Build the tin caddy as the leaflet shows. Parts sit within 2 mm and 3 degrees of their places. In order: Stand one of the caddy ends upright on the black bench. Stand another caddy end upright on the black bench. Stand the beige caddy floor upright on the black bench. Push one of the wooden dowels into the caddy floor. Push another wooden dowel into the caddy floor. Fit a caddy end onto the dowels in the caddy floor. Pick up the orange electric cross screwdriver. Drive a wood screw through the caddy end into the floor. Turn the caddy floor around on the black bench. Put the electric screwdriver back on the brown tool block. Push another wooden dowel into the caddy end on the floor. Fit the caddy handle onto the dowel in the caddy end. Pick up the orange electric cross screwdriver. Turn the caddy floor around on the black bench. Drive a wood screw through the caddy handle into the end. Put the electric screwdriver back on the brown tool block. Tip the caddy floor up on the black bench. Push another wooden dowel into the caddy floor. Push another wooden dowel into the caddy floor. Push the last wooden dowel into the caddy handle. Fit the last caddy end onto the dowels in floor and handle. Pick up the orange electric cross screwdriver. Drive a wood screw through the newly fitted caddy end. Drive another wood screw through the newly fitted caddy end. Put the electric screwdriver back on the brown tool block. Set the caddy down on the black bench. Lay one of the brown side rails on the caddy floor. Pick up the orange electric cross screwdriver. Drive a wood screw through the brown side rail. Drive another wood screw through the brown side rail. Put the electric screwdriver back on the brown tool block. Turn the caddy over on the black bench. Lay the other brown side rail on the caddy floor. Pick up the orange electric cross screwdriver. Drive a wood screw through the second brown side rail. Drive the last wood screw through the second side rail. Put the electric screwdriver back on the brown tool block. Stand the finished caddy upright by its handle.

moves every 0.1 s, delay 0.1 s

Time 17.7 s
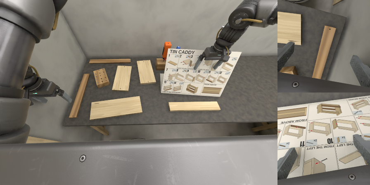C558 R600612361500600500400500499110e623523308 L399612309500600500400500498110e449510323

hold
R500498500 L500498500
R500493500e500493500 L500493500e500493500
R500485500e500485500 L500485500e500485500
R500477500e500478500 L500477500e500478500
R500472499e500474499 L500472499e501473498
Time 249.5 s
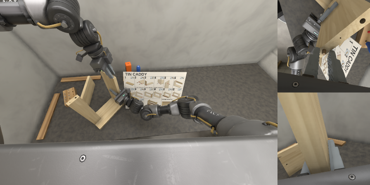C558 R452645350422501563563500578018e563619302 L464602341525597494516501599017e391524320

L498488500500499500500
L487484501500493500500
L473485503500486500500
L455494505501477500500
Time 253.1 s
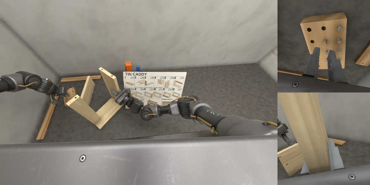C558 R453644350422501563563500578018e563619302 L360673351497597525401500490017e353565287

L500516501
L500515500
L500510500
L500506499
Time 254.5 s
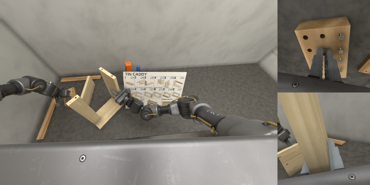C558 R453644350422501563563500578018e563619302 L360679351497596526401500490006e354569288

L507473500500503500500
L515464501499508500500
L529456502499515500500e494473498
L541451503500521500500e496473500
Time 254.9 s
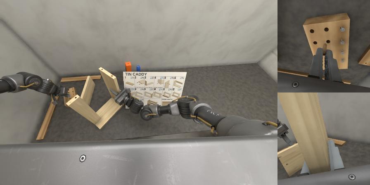C558 R453644350422501563563500578018e563619303 L364667352499596526400500497006e351561286

L548450503500524500500e498472502
L550449503500525500500
L551449502499525500500
L551450502499525500500
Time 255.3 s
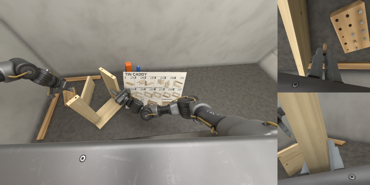C558 R452644350422501563563500578018e563619302 L383647352507596526404499529006e351551287

L551450503499526499500
L552450503500526499500
L552450502500526500500e515472520
L552451502500526500500e520470523
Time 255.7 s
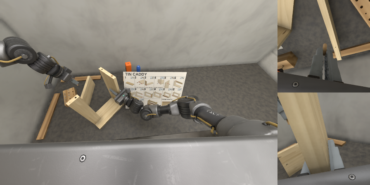C558 R452644350422500563563500578018e563619302 L403627353516596522420500560006e356541294

L552451502499526500500e523469524
L552453502499526500500e526470524
L553452502500527500500
L552453501500527500500
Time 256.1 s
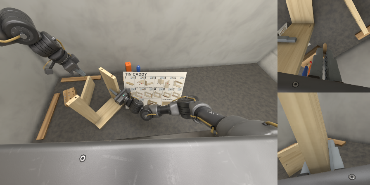C558 R452644350422500563563500578018e563619302 L424607353522596514447500585006e367529303

L553457501500527499500
L551464501499526499500
L541482501500520500500
L526501501500513500500e520495513
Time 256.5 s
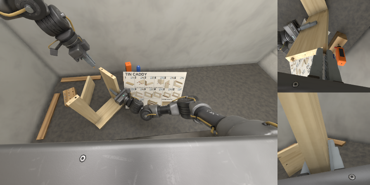C558 R452645350422500563563500578018e563619302 L445591354526596505481500598006e380520312

L512513500500507500500
L503514500
L499510500
hold
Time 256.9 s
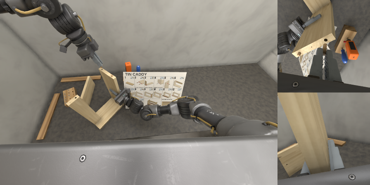C558 R453645350422500563563500578018e563619302 L450595353526596503490500600006e383521314

hold
hold
L500501500499500499500
L500503501498500499500
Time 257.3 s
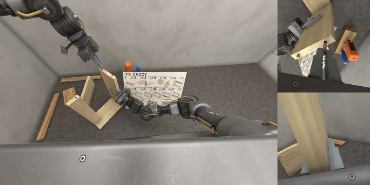C558 R452645350422500563563500578018e563619302 L449596353526596503490500599006e382522314

L500506501
L500508500499500500500
L500507500
L500505500
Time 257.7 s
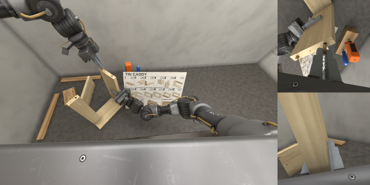C558 R452645350422500563563500578018e563619302 L449598354527596501490502599006e383523315

hold
hold
hold
L500504500
L500506500
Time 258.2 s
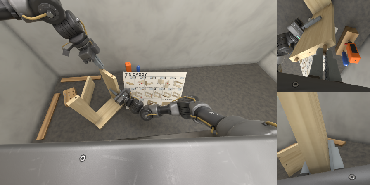C558 R452645350422500563563500578018e563619302 L449599354527596501490502599006e383524315

L500509500
L500511500
L500513500
L500515500
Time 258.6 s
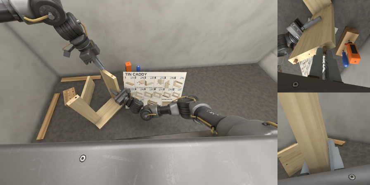C558 R453645351422500563563500578018e563619303 L449601354527596501490502599006e383525315

L500514500
L500513500
L500512500
hold
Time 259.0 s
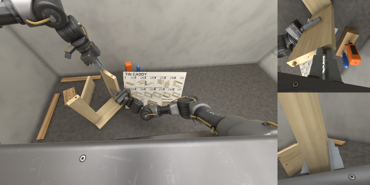C558 R452645351423500563563500577018e563619303 L449603354528596502490501599006e382526316

hold
L500506500
L500501500498500501511
L500500500
hold
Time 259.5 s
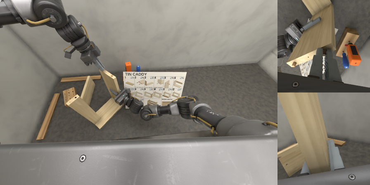C558 R452645350423501563563500577018e563619302 L449602354527596500490502599017e383526315

hold
L500499500
L500493500
L498487500500499500500
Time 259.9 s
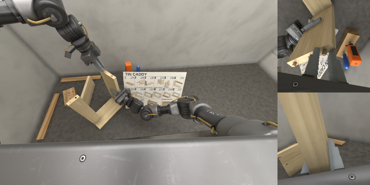C558 R453645350422500563563500578018e563619302 L449602354527596500490503599017e383525315

L486487502501494500500
L471493503500488500500e480496485
L456510505500483500500e472506481
L449526505500480500500
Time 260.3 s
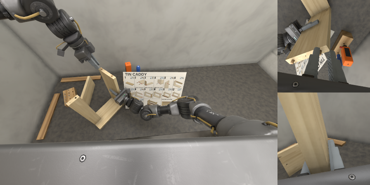C558 R452645350422500563563500578018e563619302 L440599355526596504476502597017e376524311

L445538505500479500500
L447540506501479500500
L447542506501479501500
L447542505500479501500
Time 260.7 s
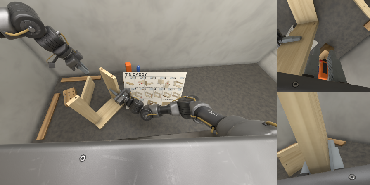C558 R453645350422501563563500578018e563619302 L418615358524596512449502586017e364535302

L448543505500479501500e482523483
L448543505501479501500e484522483
L449543505501480501500e486521485
L449543505501480500500
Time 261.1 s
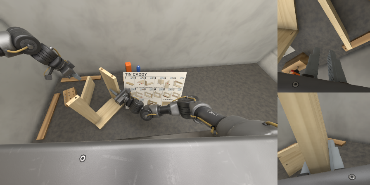C558 R453645350422500563563500578018e563619302 L397632360519597518427501568017e358545296

L449543506501480500500
L449545505500480501500
L450545504500480501500
L451544505501480501500
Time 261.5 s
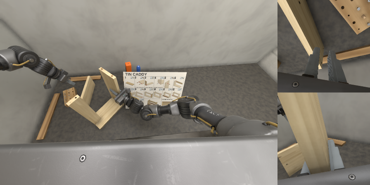C558 R453645350422501563563500578018e563619302 L374653363512597523409501542017e356555293

L450544505501480501500
L452543505501481501500e509526507
L460536504501484500500
L473526504501489500500
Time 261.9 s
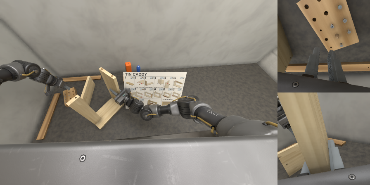C558 R453645350422501563563500578018e563619302 L358667364506597525402500521017e359565295

L486514502500494500500
hold
hold
hold
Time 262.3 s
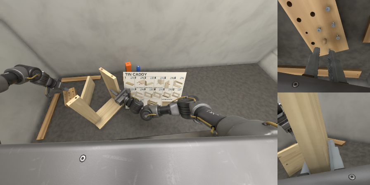C558 R452645350422500563563500578018e563619302 L354671365504597526401500516017e360568296

L501505500
L501511500
L501515500500500501500
L500516500
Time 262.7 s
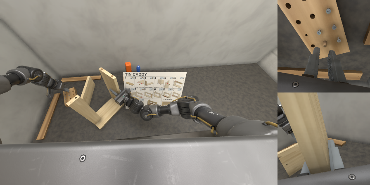C558 R453645350422501563563500578018e563619302 L354674365504597526401500516017e362571297

L500514499
L500511500
hold
hold
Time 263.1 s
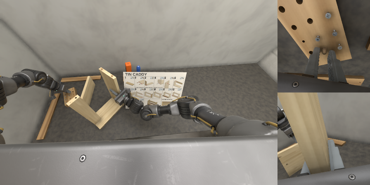C558 R453645350422500563563500578018e563619302 L354679365504597526401499516017e364574298

hold
L500500500500500500483
hold
hold
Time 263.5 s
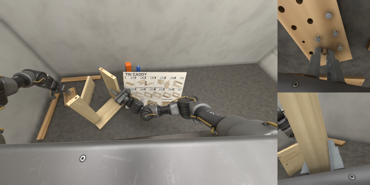C558 R453645350422500563563500578018e563619302 L354679365504597526401499516006e364574298

hold
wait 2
L500494500
L500487499
L504477497500503500500
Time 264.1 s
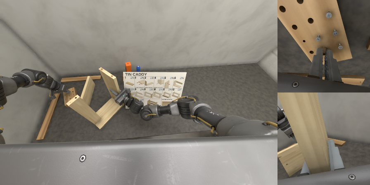C558 R453645350422500563563500578018e563619302 L354676365503597526401499516006e362572297

L510470493500508500500
L521462486500517499500e479467482
L532458478500526499500
L539456472500531500500
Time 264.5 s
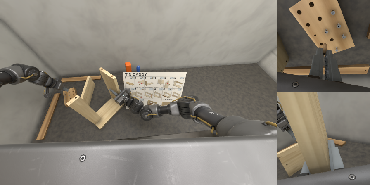C558 R452645350422500563563500578018e563619302 L362662360509596525407499536006e354561290

L541456470499532500500
L540456470499532500500
L541455471499533499500
L540456471499533499500
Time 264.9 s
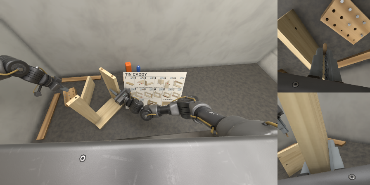C558 R452645350422500563563500578018e563619302 L377645348518597519431499572006e348550282

L541456470499534499500
L540456469499533500500e499478495
L540455469499533500500e500477498
L540455470499533500500e502478502
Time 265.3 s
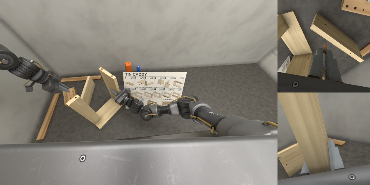C558 R452644350422500563563500578018e563619302 L393627335524597509469499595006e347542278

L540455470499533500500e504478505
L540456469499533500500e508475509
L539456470499533500500
L539455471499533499500e514467513
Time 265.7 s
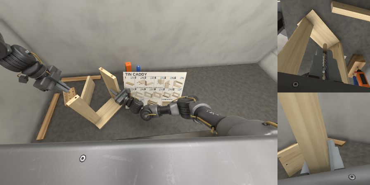C558 R452645350422500563563500578018e563619302 L408609323525597498514499599006e349532281

L539456470499533499500e517463514
L537458470499532500500e519463514
L534463473499529500500
L525481481499521500500
